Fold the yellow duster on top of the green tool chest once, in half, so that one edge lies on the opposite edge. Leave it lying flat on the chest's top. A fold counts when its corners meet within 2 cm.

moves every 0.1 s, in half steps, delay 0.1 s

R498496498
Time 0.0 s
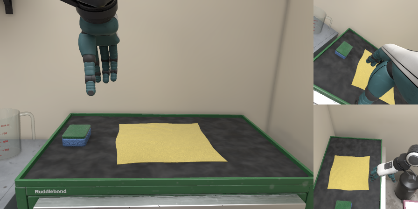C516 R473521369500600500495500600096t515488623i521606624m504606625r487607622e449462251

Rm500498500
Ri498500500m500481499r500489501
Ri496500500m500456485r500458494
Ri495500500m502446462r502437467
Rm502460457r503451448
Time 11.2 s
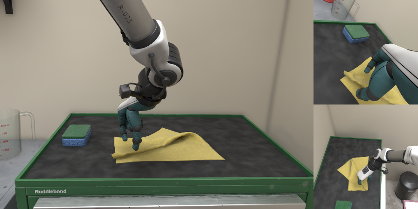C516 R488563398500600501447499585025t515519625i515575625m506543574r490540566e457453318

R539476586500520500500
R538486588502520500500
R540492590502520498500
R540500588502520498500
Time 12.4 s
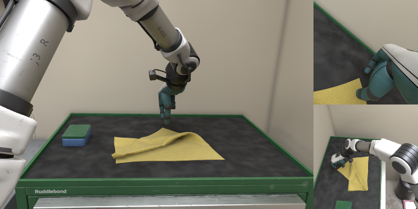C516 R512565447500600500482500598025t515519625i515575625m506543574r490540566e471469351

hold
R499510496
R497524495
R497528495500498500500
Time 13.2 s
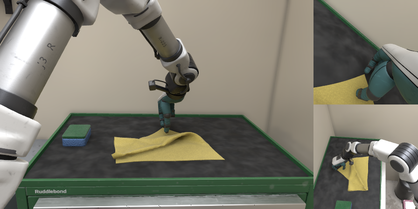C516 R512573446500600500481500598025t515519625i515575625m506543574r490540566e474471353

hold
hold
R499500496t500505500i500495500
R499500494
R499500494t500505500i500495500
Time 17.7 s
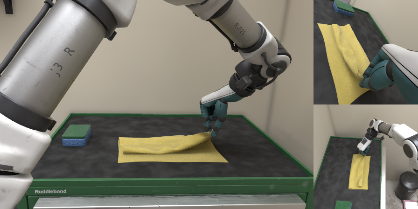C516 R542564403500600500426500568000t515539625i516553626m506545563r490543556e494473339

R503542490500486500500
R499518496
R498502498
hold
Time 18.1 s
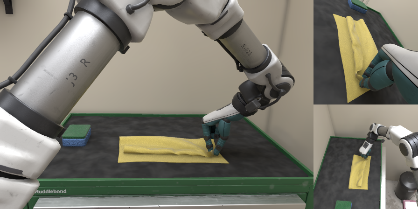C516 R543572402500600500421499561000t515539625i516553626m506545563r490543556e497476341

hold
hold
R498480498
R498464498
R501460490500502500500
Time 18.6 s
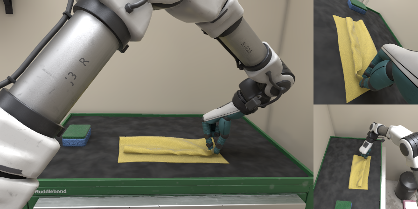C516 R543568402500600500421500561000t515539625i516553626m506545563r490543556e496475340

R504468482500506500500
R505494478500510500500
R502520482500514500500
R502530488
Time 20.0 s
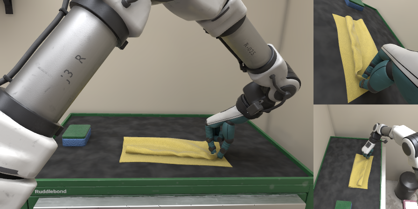C516 R544571398500600500426500567000t515535624i516557626m506544568r490542559e496474338

Rt500487500m500500502r500499505
Rt500495500m500500502
Ri500501500m500500504
R498496498
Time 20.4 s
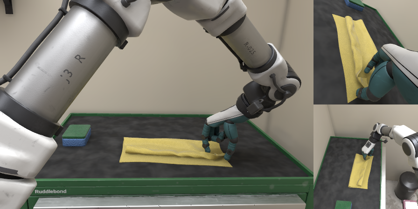C516 R544571398500600500426500567025t515519624i515575626m506544572r490540566e496474338

R503496492498500498500
R510496487497500495500
R517496480495500493500
R522496475493500491500
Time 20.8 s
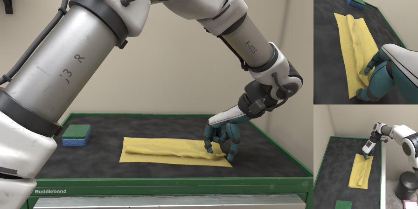C516 R546571396502600498426502567026t515518624i515575626m506544574r490540566e496474338

R526496473491500491500
R526496475491500491500
R521496477491500491500
R515498482493500491500
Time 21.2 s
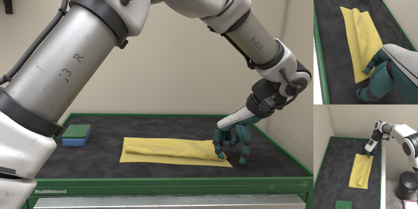C516 R553571390509599491427513567026t515518624i515575626m506544574r490540566e496474338

R508502489
R501504494
hold
R498498498
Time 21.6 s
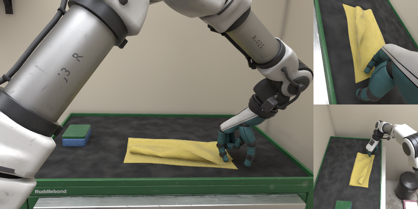C516 R554572389512599490427515566026t515518624i515575626m506544574r490540566e496474338

R501484496
R501466496
R498450498502502502500
R496442499505506507500
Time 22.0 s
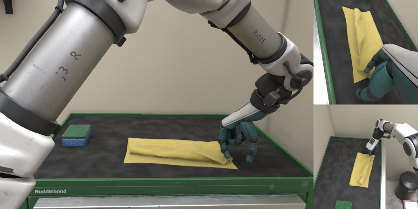C516 R554566389511599490427514567026t515518624i515575626m506544574r490540566e495473336

R496450501507508507500
R494464501509506507500
R494482499
R498492498502502502500
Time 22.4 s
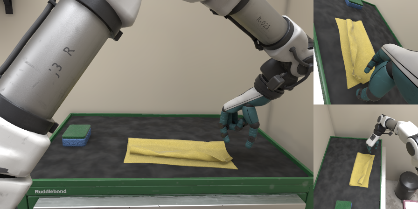C516 R553559390506600495429508570026t515518624i515575626m506544574r490540566e494471334

hold
hold
R496496499500516500500t500507500i500493500
R494496503500532500500t500513500i500487500
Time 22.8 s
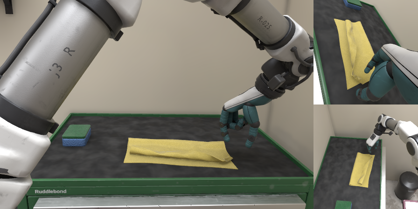C516 R553559390505600494433507574023t515520624i515573626m506544574r490540566e493470334

R492496503502538500500t500512500i500488500
R493498505502538500500t500504499i500495499
R495498505500538500500t501508498i501491497m500500497r500500498
R494498503500538500500t500499500i500497500m499500500r500500501
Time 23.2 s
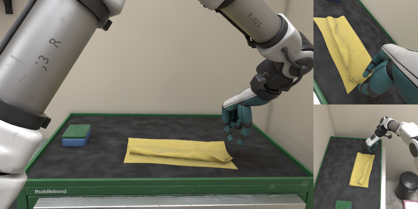C516 R552559391503600494454507588007t515530624i515562625m506544574r490540566e490468332

R494498503500538498500t501503499i501495499m500500499r500500499
R494498503500538498500t500506498i501493498m500500497r500500497
R494498503500538500500t500499500i500501500m500500501r500500501
R494498503500540500500t500501500i500499500m500500501r500500501
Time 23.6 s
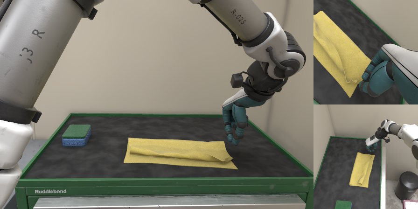C516 R551559392501600493481507598000t516536622i517554623m506544571r490540563e484464330

R493500505500538498500t500504499i500497499m500500498r500501498
R494500503500538498500r500500497
R494500503500538500500t500497502i499507502m500500502r500500502
R494498503500538500500m500499503
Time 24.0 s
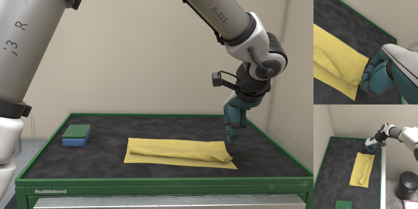C516 R550560394499600493515507599000t515537622i517554623m506544571r490540563e476461329

R494500503500538498500i499507502m500500502r500500503
R493500505500538498500m500500501
R494500503500538500500
R494500503500538500500
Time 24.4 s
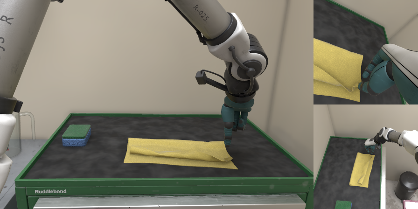C516 R549561395497600494543507590004t515533625i516561625m506543574r490540566e471459330

R494500503500538498500e469498520
R494502503500538498500
R494504503500538500500
R494502503500538500500
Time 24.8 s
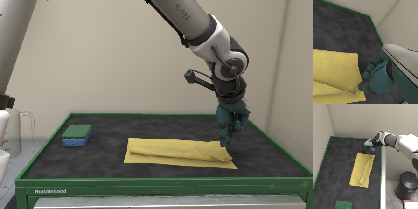C516 R548562396495600495564507576004t515533625i516561625m506543574r490540566e466459333

R494504503500538500500
R494506503498538500500
R494506503498538500500
R494504503500538498500
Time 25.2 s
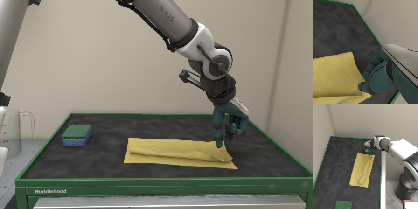C516 R547564397494600496585508552004t515533625i516561625m506543574r490540566e456461343

R496504501500538498500
R495504503500534500500
R496500501500520500500
hold
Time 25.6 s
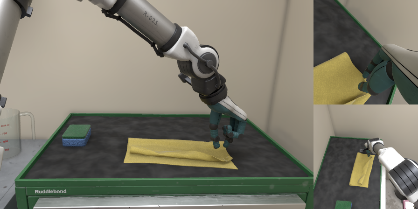C516 R547565398493600498595507532004t515533625i516561625m506543574r490540566e449465352

hold
hold
R498516498
R498534498
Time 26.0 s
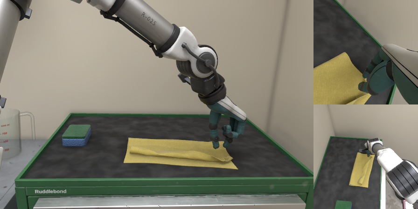C516 R547567398493600498595507531004t515533625i516561625m506543574r490540566e448466354

R498534498
R498522498500498500500
R496510497
hold
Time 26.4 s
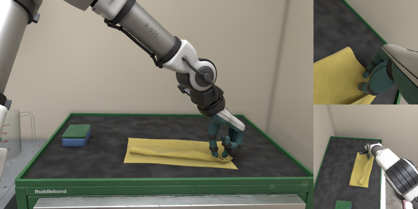C516 R547573398493600498595507531004t515533625i516560625m506543574r490540566e451467356

R496498497
hold
Rt500495500i499506500
R496500497500500498500t500483500i499521500
R492502497t499472500i499537498
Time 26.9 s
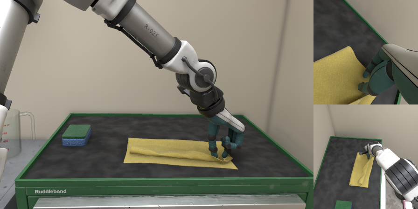C516 R546573398494600498595507531012t515527625i515565625m506543574r490540566e450467356

R491502495500500498500t500465499i500551494
R491504495500500498500t500472499i502547490
R492502497t501483498i504531489
R492496497t500492499i502507497
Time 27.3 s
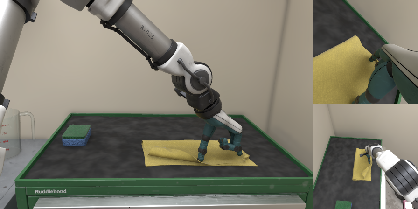C516 R545574398495600498595505531077t515490624i517622616m506543574r490540566e449467355

R491496495502500498500i499488506
R491496495i498484508
R492496497500500498500i498487506
R492496497
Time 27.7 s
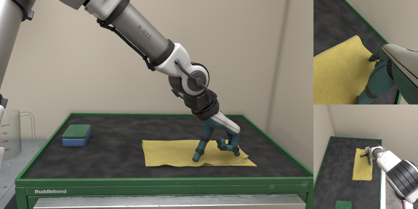C516 R544573397496600499595504531075t515487623i516611622m506543574r490540566e448466354

R490498497i500495502
R491498495i500495502
R491498495
R491498495500500500500i500496502
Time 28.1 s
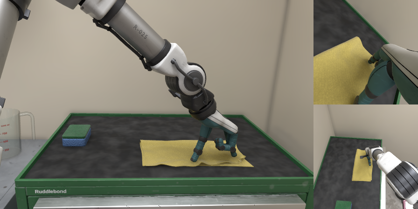C516 R542573397497600499595503532072t515487623i515606623m506543574r490540566e446466354

R491500495
R490500497500500500500i501497501
R490500497
R491500495
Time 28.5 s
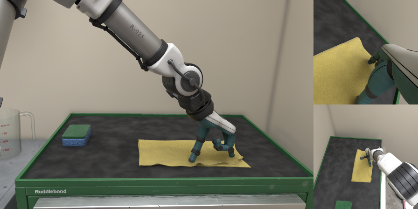C516 R541573396498600499595502532072t515487623i515606624m506543574r490540566e445466354

R491500495
R492500497
R492500497500500500500i500496501
R491500495
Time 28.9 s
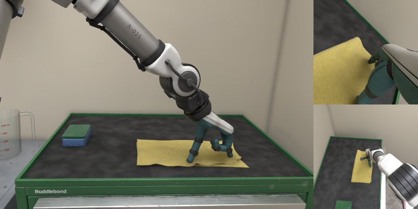C516 R540573396499600499595502531072t515487623i515606623m506543574r490540566e444465353

R489498494
R491500495
R491500495
R490500497
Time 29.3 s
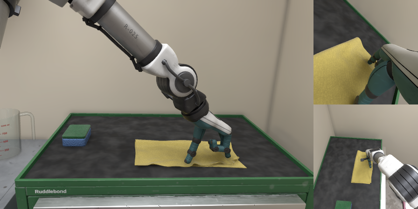C516 R538573395499600499595501531072t515487623i515605623m506543574r490540566e443465352

R490500497i500496501
R491500495i501494502
R491500495i501492502
R491500495i501491502
